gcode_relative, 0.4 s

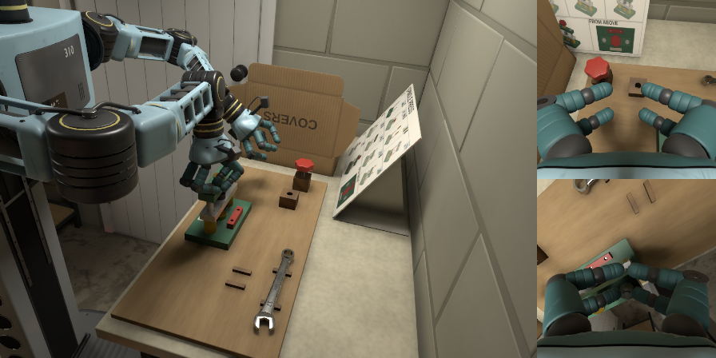R 424 -22 991, 13 -11 -99, -66 -75 0, 3, tips 19 -10 106, 19 9 105, -19 14 108, -19 -15 108. L 532 193 993, 76 -7 -64, -9 -100 0, 30, tips 19 23 109, 19 -23 109, -19 -24 109, -19 24 109. Base. Camera 563 -669 1443, -4 85 -52, 99 9 7

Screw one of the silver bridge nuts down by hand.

T1 G91 G1 X-17.4 Y-2.1 Z-0.4 A0.3 B-0.2 C-49.7 S2.4
T2 G91 G1 X0.0 Y0.0 Z0.0 A0.0 B0.0 C0.0 S29.3
